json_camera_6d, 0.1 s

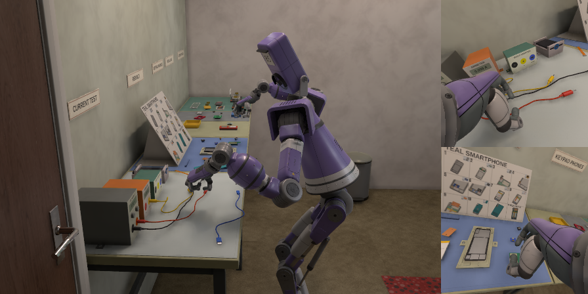R 118 -164 2446, -12 99 3, -88 -12 45, 12, tips 17 28 107, 17 66 108, 6 43 74, -10 40 66. L -82 176 1696, 6 83 55, 99 2 -14, 13, tips 17 -27 106, 18 -66 108, 6 -44 74, -10 -40 67. Base. Camera 1667, -2 -96 -29
{"right": {"position": [0.118, -0.164, 2.446], "rotation": [-0.452, -0.028, -0.891, -0.883, -0.124, 0.452], "gripper": 0.012, "thumb": [0.017, 0.028, 0.107], "index": [0.017, 0.066, 0.108], "middle": [0.006, 0.043, 0.074], "ring": [-0.010, 0.040, 0.066]}, "left": {"position": [-0.082, 0.176, 1.696], "rotation": [0.128, -0.555, 0.822, 0.990, 0.020, -0.141], "gripper": 0.013, "thumb": [0.017, -0.027, 0.106], "index": [0.018, -0.066, 0.108], "middle": [0.006, -0.044, 0.074], "ring": [-0.010, -0.040, 0.067]}, "base": [0.000, 0.000, 0.000]}

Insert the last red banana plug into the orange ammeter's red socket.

{"right": {"position": [0.118, -0.164, 2.446], "rotation": [-0.452, -0.028, -0.891, -0.883, -0.124, 0.452], "gripper": 0.011, "thumb": [0.017, 0.028, 0.106], "index": [0.017, 0.066, 0.107], "middle": [0.007, 0.043, 0.074], "ring": [-0.010, 0.041, 0.066]}, "left": {"position": [-0.082, 0.176, 1.696], "rotation": [0.131, -0.554, 0.822, 0.990, 0.022, -0.142], "gripper": 0.013, "thumb": [0.017, -0.027, 0.107], "index": [0.017, -0.066, 0.108], "middle": [0.006, -0.044, 0.075], "ring": [-0.010, -0.040, 0.067]}, "base": [0.001, -0.021, -0.017]}
